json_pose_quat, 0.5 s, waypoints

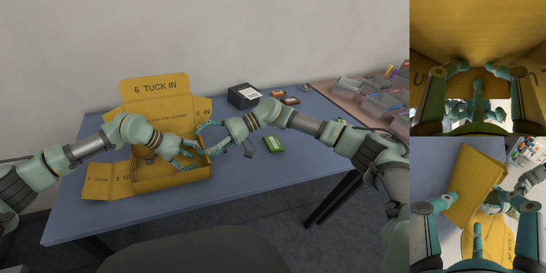R 524 -99 78, -3 90 -43, -2 43 90, 84, tips 0 -49 147, 43 24 147, -44 25 147. L 524 -58 25, 3 -70 -72, 85 39 -35, 35, tips 0 25 146, 23 -13 146, -22 -13 146. Base. Camera 107 -17 520, 71 -14 -68, -19 -98 0
{"right": {"position": [0.524, -0.099, 0.078], "rotation": [0.007, 0.015, -0.846, -0.533], "gripper": 0.084, "thumb": [0.000, -0.049, 0.147], "index": [0.043, 0.024, 0.147], "middle": [-0.044, 0.025, 0.147]}, "left": {"position": [0.524, -0.058, 0.025], "rotation": [0.195, 0.450, 0.810, -0.322], "gripper": 0.035, "thumb": [0.000, 0.025, 0.146], "index": [0.023, -0.013, 0.146], "middle": [-0.022, -0.013, 0.146]}, "base": [0.000, 0.000, 0.000]}

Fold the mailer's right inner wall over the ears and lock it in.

{"right": {"position": [0.525, -0.106, 0.078], "rotation": [0.009, 0.014, -0.803, -0.596], "gripper": 0.083, "middle": [-0.043, 0.025, 0.147]}, "left": {"position": [0.524, -0.058, 0.021], "rotation": [0.188, 0.457, 0.807, -0.325], "gripper": 0.043, "thumb": [0.000, 0.032, 0.149], "index": [0.024, -0.013, 0.147], "middle": [-0.025, -0.014, 0.147]}}
